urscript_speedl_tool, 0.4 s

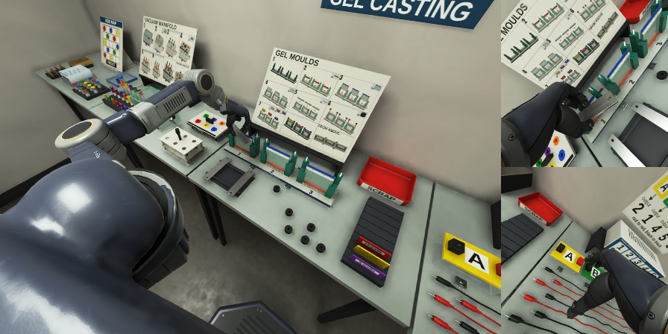R 540 414 40, 0 100 0, 60 0 80, 96, tips 15 -12 123, 21 106 124, 4 106 125, -13 107 122, -28 104 102. L -45 473 588, -2 100 -1, -86 -2 -52, 24, tips 15 -27 124, 23 -66 125, 6 -66 125, -10 -43 56, -22 -42 51. Base. Head 37 49. Camera 618, 0 75 66, 100 0 0

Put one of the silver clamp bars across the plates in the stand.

speedl(in_tool([0.000, 0.000, 0.000, 0.00, 0.00, 0.00]), a=5) # right
rq_move(0) # right
set_thumb([0.000, 0.000, 0.000]) # right
set_index([0.000, 0.000, 0.000]) # right
set_middle([0.000, 0.000, 0.000]) # right
set_ring([0.000, 0.000, 0.000]) # right
set_little([0.000, 0.000, 0.000]) # right
speedl(in_tool([-0.062, -0.105, -0.001, 0.00, 0.01, -0.83]), a=5) # left
rq_move(231) # left
set_thumb([0.000, 0.000, 0.000]) # left
set_index([0.000, 0.000, 0.000]) # left
set_middle([0.000, 0.000, 0.000]) # left
set_ring([0.000, 0.000, 0.000]) # left
set_little([0.000, 0.000, 0.000]) # left
set_base([0.000, 0.000, 0.000])
set_head([0.00, 0.00])
